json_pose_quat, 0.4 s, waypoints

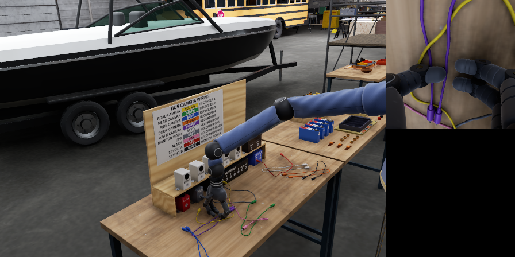R 844 -255 2, 0 1 -100, 88 -47 -1, 10, tips 0 -18 158, 15 15 160, -15 14 160. Base. Camera 553 1134 1012, 26 -90 -35, -97 -26 -5
{"arm": {"position": [0.844, -0.255, 0.002], "rotation": [0.005, -0.858, -0.513, 0.000], "gripper": 0.010, "thumb": [0.000, -0.018, 0.158], "index": [0.015, 0.015, 0.160], "middle": [-0.015, 0.014, 0.160]}, "base": [0.000, 0.000, 0.000]}

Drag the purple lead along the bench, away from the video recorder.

{"arm": {"position": [0.844, -0.255, 0.001], "rotation": [0.004, -0.858, -0.513, 0.000], "gripper": 0.000, "thumb": [0.000, -0.012, 0.159], "index": [0.015, 0.007, 0.160], "middle": [-0.015, 0.006, 0.160]}}
